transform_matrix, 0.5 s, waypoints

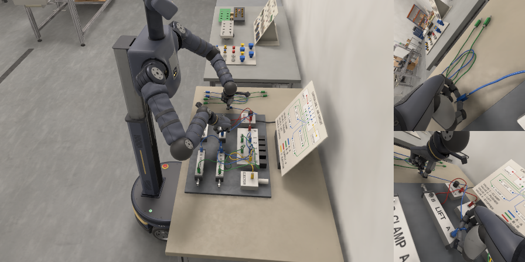R 365 -60 70, 4 7 -100, 82 57 7, 0, tips 17 37 105, 19 56 107, 7 45 63, -10 43 56, -22 42 51. L 362 226 15, -17 -9 -98, 1 -100 8, 1, tips 18 -34 106, 18 -58 108, 7 -43 65, -10 -41 58, -21 -40 53. Base. Camera 508 -1379 1250, -16 73 -66, 98 17 -4
right matrix: -0.577 0.816 0.038 0.365 0.816 0.573 0.069 -0.060 0.035 0.071 -0.997 0.070; gripper: 0.000; thumb: 0.017 0.037 0.105; index: 0.019 0.056 0.107; middle: 0.007 0.045 0.063; ring: -0.010 0.043 0.056; little: -0.022 0.042 0.051
left matrix: 0.986 0.011 -0.169 0.362 -0.003 -0.996 -0.086 0.226 -0.169 0.085 -0.982 0.015; gripper: 0.001; thumb: 0.018 -0.034 0.106; index: 0.018 -0.058 0.108; middle: 0.007 -0.043 0.065; ring: -0.010 -0.041 0.058; little: -0.021 -0.040 0.053
base: 0.000 0.000 0.000

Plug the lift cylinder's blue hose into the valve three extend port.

right matrix: -0.575 0.818 0.031 0.365 0.818 0.572 0.059 -0.060 0.031 0.059 -0.998 0.072; thumb: 0.018 0.045 0.103; index: 0.020 0.047 0.104; little: -0.021 0.042 0.052
left matrix: 0.985 0.012 -0.173 0.362 -0.003 -0.996 -0.086 0.227 -0.174 0.085 -0.981 0.039; gripper: 0.000; thumb: 0.018 -0.042 0.103; index: 0.020 -0.049 0.103; middle: 0.007 -0.044 0.063; ring: -0.010 -0.041 0.057; little: -0.021 -0.042 0.051
